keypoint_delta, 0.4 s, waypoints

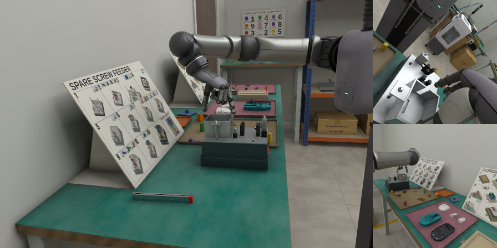R 75 222 818, 0 100 1, 87 1 -50, 50, tips 12 -2 105, 12 83 106, 5 38 53, -8 35 47. Base. Camera 369, -2 30 95, 100 6 0

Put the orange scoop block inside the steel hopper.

R491480571532501498476499493t500514500i500484500m500499510r500498508 B500500500
